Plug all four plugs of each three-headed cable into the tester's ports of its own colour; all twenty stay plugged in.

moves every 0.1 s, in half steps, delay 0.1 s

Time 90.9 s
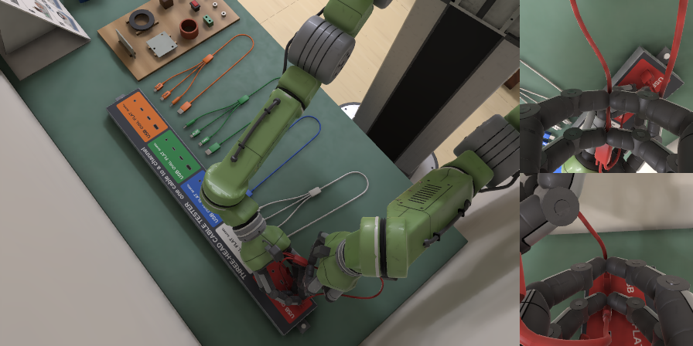C569 R533729279557548433423502437000t518494646i518507646m482508645r482493646e540675381 L542713288483598504473500404000t519509631i518495632m482494632r482508632e611672332

Rt500476501i500513500m500510498r500490498
Rt500473502i500521505m500510498r500490498
Rt500471500i500524504m500513500r500487500
Ri500523503m500512502r500487502
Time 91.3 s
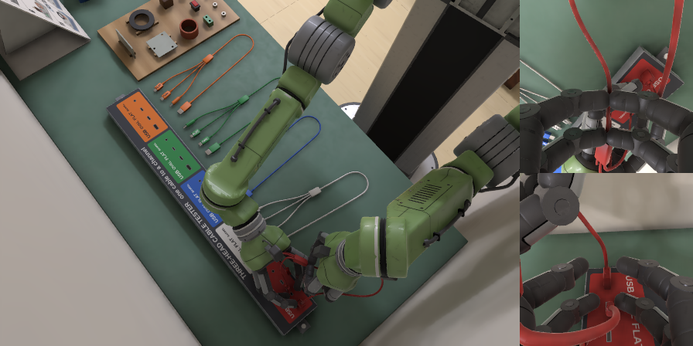C569 R533729279556548433423502437038t518469648i518523649m482517643r482484644e540675381 L542713288483598504473500404000t519509631i518495632m482494632r482508632e611672332

Rt500489499i500518500m500509503
Ri500517498
Ri500516497r500498501
Ri500514497
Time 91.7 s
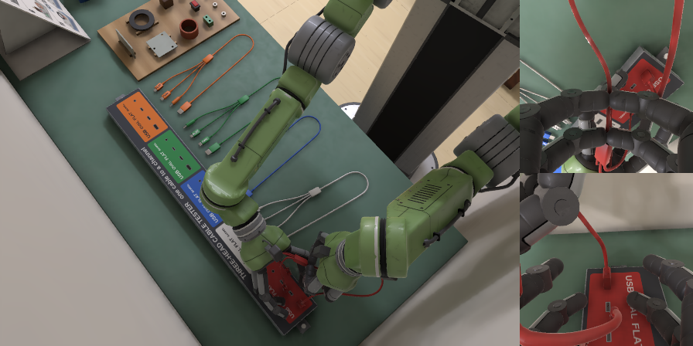C569 R533729279556548433423502437076t518454647i518546649m482528646r482472646e540675381 L542713288483598504473500404000t519509631i518495632m482494632r482508632e611672332

hold
hold
R498494506497500498500 L509494494t500489492i500516488m500517488r500483488
R493490512492500494500 L518490486t500485490i500521484m500522484r500478484
